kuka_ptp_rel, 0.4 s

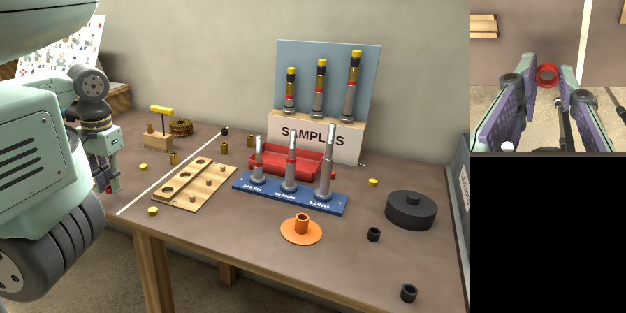R joints -101 95 81 126 81 94 154, 531 235 813, 0 1 -100, 1 -100 -1, 22. Torso joints 572. Base. Camera 66 -329 1236, 79 39 -47, 44 -90 -1

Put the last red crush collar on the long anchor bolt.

PTP_REL {A1 11.18, A2 5.17, A3 -5.20, A4 -1.61, A5 -7.60, A6 1.73, A7 -10.59}
GRIP(18.7)
